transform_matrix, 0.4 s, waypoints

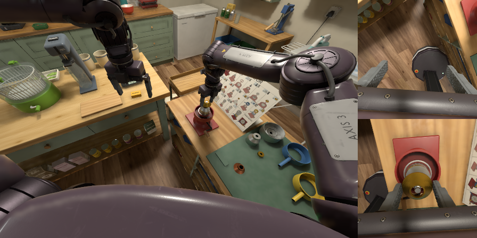R 620 -89 196, 0 0 -100, 57 -82 0, 57. L 462 223 374, 0 0 -100, 0 -100 0, 110. Base. Camera 130 10 691, 58 7 -81, 12 -99 0
right matrix: 0.821 0.571 -0.002 0.620 0.571 -0.821 0.000 -0.089 -0.002 -0.001 -1.000 0.196; gripper: 0.057
left matrix: 1.000 0.000 -0.003 0.462 0.000 -1.000 -0.001 0.223 -0.003 0.001 -1.000 0.374; gripper: 0.110
base: 0.000 0.000 0.000

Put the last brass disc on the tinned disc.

right matrix: 0.821 0.571 0.000 0.621 0.571 -0.821 0.000 -0.090 0.000 0.000 -1.000 0.164; gripper: 0.048
left matrix: 1.000 0.000 -0.002 0.462 0.000 -1.000 0.000 0.223 -0.002 0.000 -1.000 0.373
